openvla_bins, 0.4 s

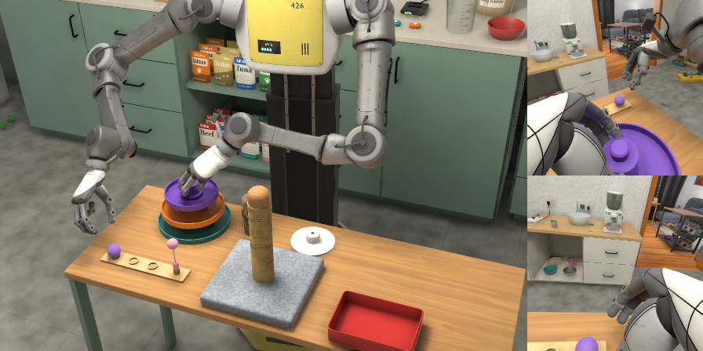R -442 133 1906, 34 91 23, -70 41 -59, 44, tips 14 20 134, 25 80 136, 7 81 136, -11 44 71. L -205 25 1986, -36 57 74, 59 -47 65, 40, tips 14 -23 134, 26 -79 136, 6 -78 135, -11 -46 60. Camera 1988, -4 -82 -56

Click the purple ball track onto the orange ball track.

128 128 128 128 128 128 109 128 128 128 128 128 128 128 128 128 128 128 128 129 140 136 128 128 128 61 130 128 128 128 128 128 128 128 128 128 128 128
